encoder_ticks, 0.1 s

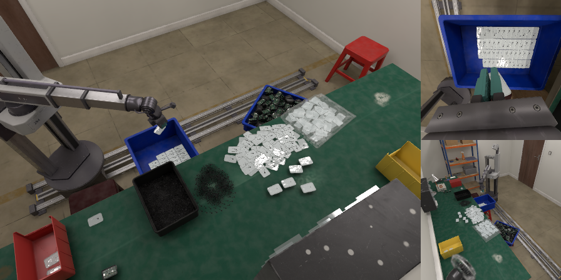R joints -15 148 183 9 -82 -51, 771 229 836, 9 19 -98, 91 -41 0, 5. Torso joints 545. Base. Camera 1395 -438 1917, -26 51 -82, 91 42 -3
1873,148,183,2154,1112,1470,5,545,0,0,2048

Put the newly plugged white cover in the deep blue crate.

1888,140,176,2156,1109,1455,0,545,0,0,2048
